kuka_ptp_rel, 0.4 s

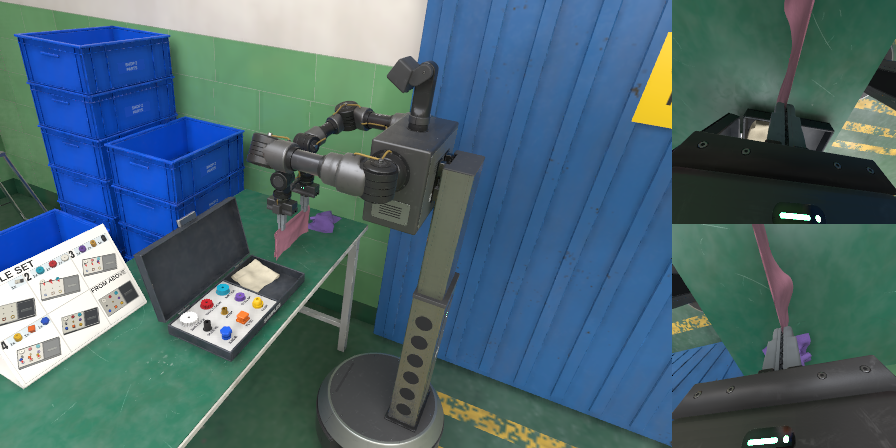R joints 87 19 -109 94 -70 -4 76, 509 -144 952, 0 0 -100, 100 0 0, 2. L joints 91 1 -117 85 -63 3 -96, 508 36 950, 0 0 -100, -100 0 0, 2. Torso joints 863. Base. Camera -281 1333 1845, 34 -80 -50, -90 -44 8

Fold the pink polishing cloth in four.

R: PTP_REL {A1 -0.01, A2 -0.02, A3 0.04, A4 0.03, A5 -0.05, A6 -0.03, A7 0.05}
R: GRIP(0.0)
L: PTP_REL {A1 0.05, A2 0.02, A3 0.04, A4 0.09, A5 -0.02, A6 0.00, A7 0.06}
L: GRIP(0.0)
